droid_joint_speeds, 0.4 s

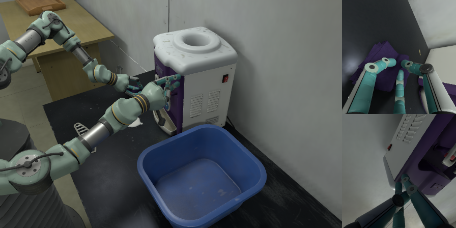R joints 79 -22 -76 45 21 -12 -36, 632 391 306, 54 84 -2, -84 54 0, 29, tips 0 34 130, 9 10 155, -18 9 156. L joints 26 99 -75 105 7 -42 -46, 369 695 27, 62 49 -61, 48 38 79, 18, tips 0 14 147, 16 -7 147, -17 -7 147. Torso joints 282. Camera 783 -359 833, -17 74 -66, 97 23 0

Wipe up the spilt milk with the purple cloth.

[0.00, 0.00, 0.00, 0.01, 0.00, -0.01, 0.00, 0.83, 0.000, 0.000, 0.000, 0.000, 0.000, 0.000, 0.006, -0.005, -0.001, 0.00, -0.01, -0.02, 0.01, -0.03, -0.02, 0.04, 1.00, 0.000, -0.014, 0.001, -0.014, 0.007, -0.001, 0.015, 0.007, -0.001, 0.000]
